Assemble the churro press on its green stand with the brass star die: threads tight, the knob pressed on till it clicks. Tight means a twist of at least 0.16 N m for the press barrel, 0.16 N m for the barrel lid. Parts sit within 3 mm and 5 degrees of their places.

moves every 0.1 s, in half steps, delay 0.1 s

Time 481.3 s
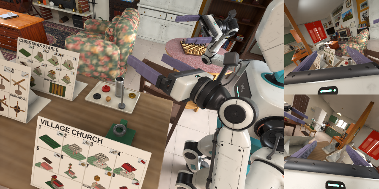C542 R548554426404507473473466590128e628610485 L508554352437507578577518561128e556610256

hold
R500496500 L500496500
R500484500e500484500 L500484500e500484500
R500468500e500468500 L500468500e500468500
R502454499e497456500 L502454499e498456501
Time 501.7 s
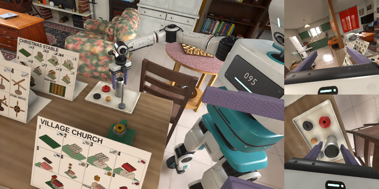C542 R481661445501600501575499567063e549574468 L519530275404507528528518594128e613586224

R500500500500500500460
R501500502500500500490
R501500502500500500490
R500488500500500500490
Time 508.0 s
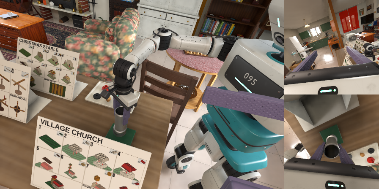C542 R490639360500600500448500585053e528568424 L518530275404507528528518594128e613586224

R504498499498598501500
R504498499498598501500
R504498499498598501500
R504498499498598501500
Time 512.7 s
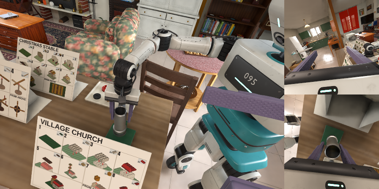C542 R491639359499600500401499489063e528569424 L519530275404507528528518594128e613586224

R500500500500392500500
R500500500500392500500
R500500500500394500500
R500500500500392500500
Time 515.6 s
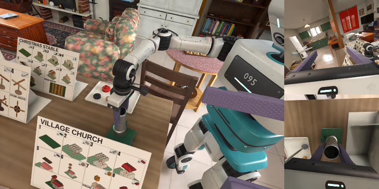C542 R490639359500600501432500427053e528568424 L518530275404507528528518594128e613586224

R503500500498608501500
R503500500498608501500
R504500502498608501500
R504500502498608501500
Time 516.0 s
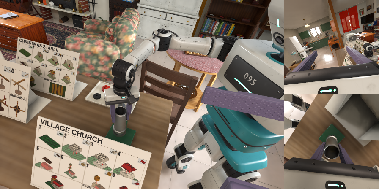C542 R490639359500600501401500489053e528568424 L518530275404507528528518594128e613586224

R504500502498608501500
R506500501500608503500
R507500502500608503500
R507500502498608501500
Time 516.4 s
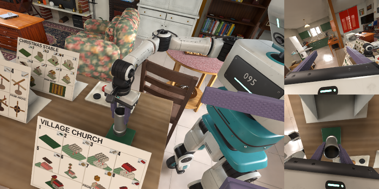C542 R490639359500600501424500565053e528569424 L518530275404507528528518594128e613586224

R504500502498608501500
R506500501498608501500
R506500501498608501500
R506500501500608503500e500498503
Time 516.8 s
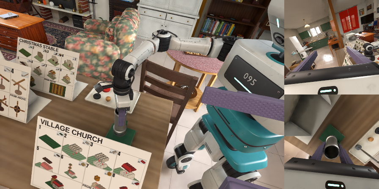C542 R490639359500600500496500600053e528570424 L518530275404507528528518594128e613586224

R506500501500608500500
R506500501500608500500
R507500499501608502500
R506500498501608502500
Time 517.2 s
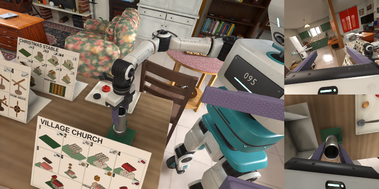C542 R490639360500600500571500571053e528570424 L518530275404507528528518594128e613586224

R506500498500606500500
R506500498500606500500
R506500498500598500500
R505500496501558502500
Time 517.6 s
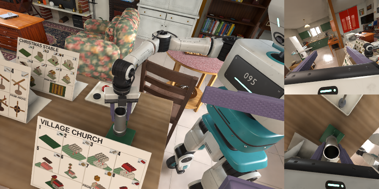C542 R490639360500600500600500498053e528571425 L518530275404507528528518594128e613586224

R505498496501518502500
hold
hold
R502500499500500500500
hold
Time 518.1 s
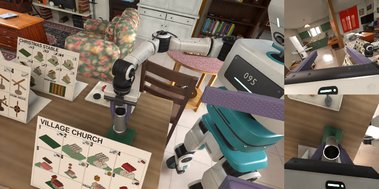C542 R490639360500600500598500481053e528571425 L518530275404507528528518594128e613586224

hold
hold
R500500500500500500500
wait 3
R500500500500500500515
R500500500500500500511
hold
hold
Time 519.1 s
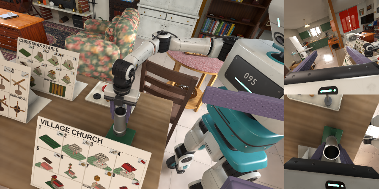C542 R490639360500600500598500480066e528571425 L519530275404507528528518594128e613586224

hold
hold
R500500500500498500500
R502500499501464502500
R503498498501422502500
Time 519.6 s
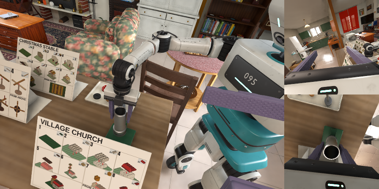C542 R490640360500600500599500484064e528571424 L519530275404507528528518594128e613586224

R503498498500398500500
R502500499500392500500
R500500500500392500500
R500500500500392500500
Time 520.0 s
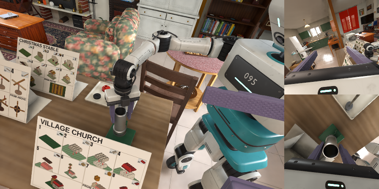C542 R491639359499600500583500556064e528570425 L519530275404507528528518594128e613586224

R500500500500392500500
R500500500501392502500
R500500500501392502500
R500500500502392499500
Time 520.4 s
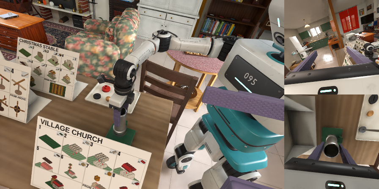C542 R491639359499600500515500599064e528570425 L519530275404507528528518594128e613586224

R500500500502392499500
R500500500500392500500
R500500500500392500500
R500500500500392500500
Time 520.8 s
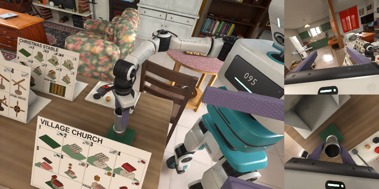C542 R491639359499600500438499579064e528569425 L519530275404507528528518594128e613586224

R500500500500392500500
R500500500502392499500
R500500500502392499500
R500500500500392500500
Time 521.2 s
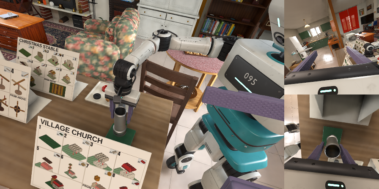C542 R491639359500600500400500508064e528569424 L519530275404507528528518594128e613586224

R500500500500392500500
R500500500500392500500
R500500500500392500500
R498500501501392502500
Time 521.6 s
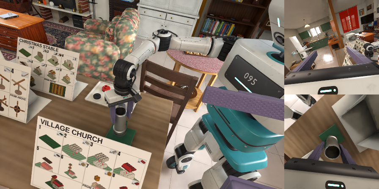C542 R491639359500600500426500433064e528569425 L519530275404507528528518594128e613586224

R500500500503392500500
R500500500502392499500
R500500500502392499500
R500500500500392500500
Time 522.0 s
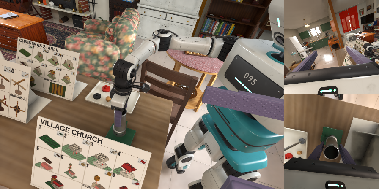C542 R491639359500600500498500400064e528569424 L519530275404507528528518594128e613586224

R500500500500392500500
R500500500500392500500
R500500500500424500500
R500500500501468502500
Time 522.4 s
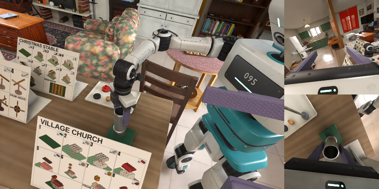C542 R491639359500600500570500428064e528569425 L519530275404507528528518594128e613586224

hold
R500500500
R500500500500502500483
hold
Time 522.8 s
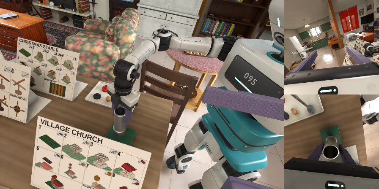C542 R491639359499600500575501433064e528569425 L519530275404507528528518594128e613586224

hold
hold
hold
R503500498
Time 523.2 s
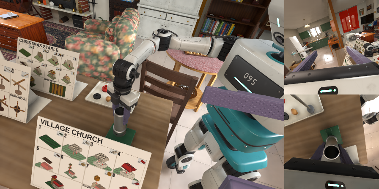C542 R490639360499600500574500433053e528569425 L518530275404507528528518594128e613586224

R503500498500500500493
R503500498500532500504
R503500498500576500500
R503500498500602500500e500494500
R503500498500608500500
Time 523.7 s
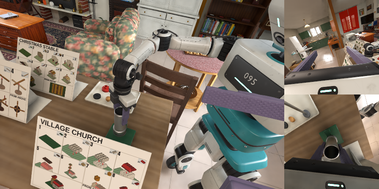C542 R490639360499600500545500411053e528568425 L519530275404507528528518594128e613586224

R502500499500608500500
R502500499500608500500
R502500499498608501500
R503500500498608501500
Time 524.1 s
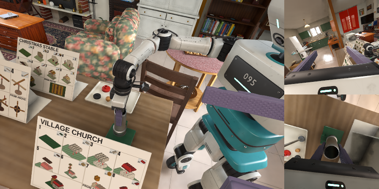C542 R490639359500600501465500406053e528568424 L519530275404507528528518594128e613586224

R503500500498608501500
R503500500498608501500
R504500502498608501500
R504500502498608501500
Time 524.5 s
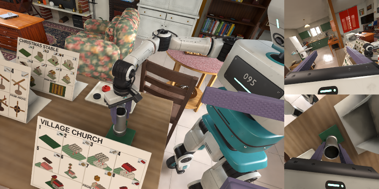C542 R490640359500600501404500471053e528569424 L518530275404507528528518594128e613586224

R504500502498608501500
R504500502498608501500
R505500504498608501500
R505500504500608503500
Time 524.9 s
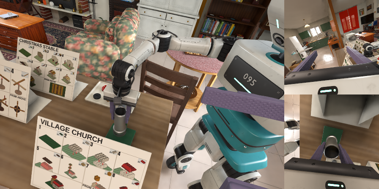C542 R490640359500600501409500541053e528569424 L518530275404507528528518594128e613586224

R507500502500608503500
R507500502498608501500
R505500504498608501500
R506502501498608501500
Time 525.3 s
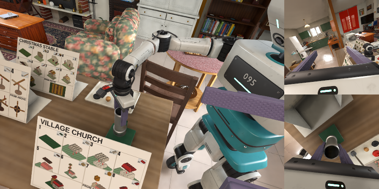C542 R490640359500600500467500595053e528570424 L518530275404507528528518594128e613586224

R506500501498608501500
R506500501500608503500
R506500501501608502500e500496500
R506502501500608500500
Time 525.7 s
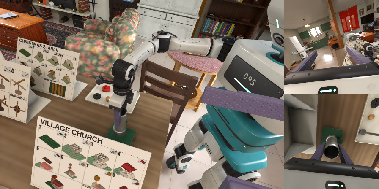C542 R490640360500600500547500588053e528570424 L518530275404507528528518594128e613586224

R506500498501608502500
R506500498501608502500
R506500498501608502500
R506500498501606502500
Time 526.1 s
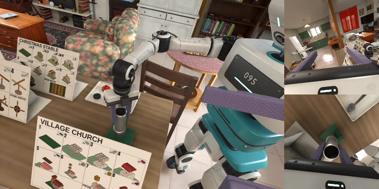C542 R490640360500600500597500525053e529571425 L518530275404507528528518594128e613586224

R506500498501574502500
R505500496501530502500
hold
hold
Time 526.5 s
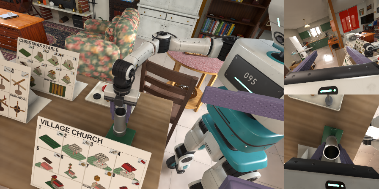C542 R490640360500600500598500481053e529571425 L518530275404507528528518594128e613586224

R500500500500500500500
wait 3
R502500499500500500514
R502500499500500500511
hold
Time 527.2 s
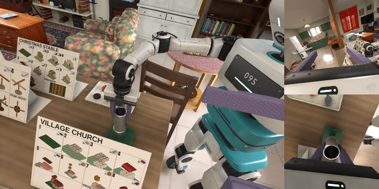C542 R490640360500600500598500481053e529571425 L519530275404507528528518594128e613586224

hold
hold
R498500501
R498500501500492500500
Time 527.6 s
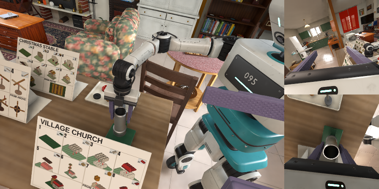C542 R490640360500600500598500481064e529572425 L519530275404507528528518594128e613586224

R502500499501452502500
R503500498501412502500
R503500498501396502500
R500500500500394500500
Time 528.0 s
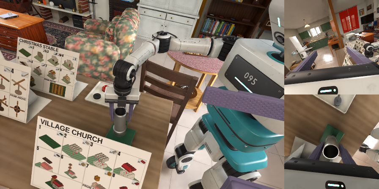C542 R491640359499600500597501525064e529571425 L519530275404507528528518594128e613586224

R498500501502392499500
R500500500502392499500
R502500499500392500500
R500498500500392500500
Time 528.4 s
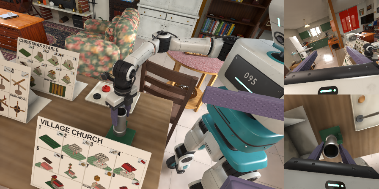C542 R491640359500600501548500588064e528571424 L519530275404507528528518594128e613586224

R498498501500392500500
R500500500500392500500
R500502500500392500500
R500500500500392500500
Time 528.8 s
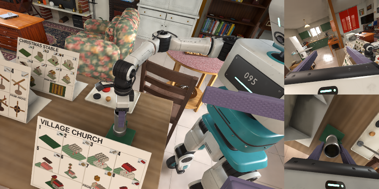C542 R491640359500600500468500595064e528570424 L519530275404507528528518594128e613586224

R500500500500392500500
R500500500500392500500
R500500500500392500500
R500500500500392500500
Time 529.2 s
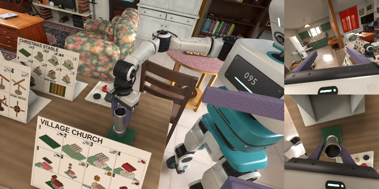C542 R491640359500600500409500542064e528570425 L519530275404507528528518594128e613586224

R500500500500392500500
R500500500500392500500
R500500500502392499500
R500500500503392500500
